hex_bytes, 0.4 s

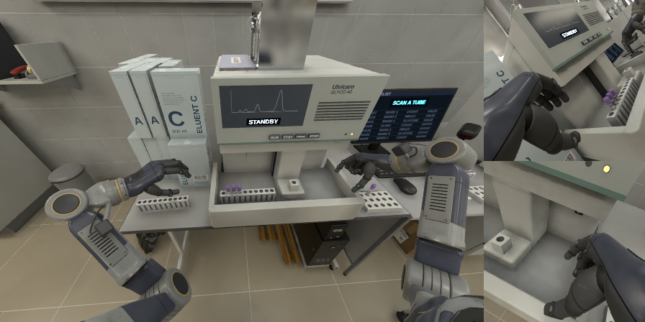R 361 407 409, -43 90 -4, -18 -4 98, 52, tips 15 0 125, 15 91 125, 6 44 74, -10 40 66, -21 40 59. L -187 369 353, 56 70 44, -55 72 -43, 49, tips 15 -15 124, 21 -79 125, 4 -79 125, -12 -79 122, -28 -81 109. Camera 574, 0 63 78, 100 0 0

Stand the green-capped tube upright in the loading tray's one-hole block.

3BD8B96BB8645D28948A180284B8028017CD8008008008008008008008008008008027FD8028008008007DE800800800800800800800800800800800800800800800
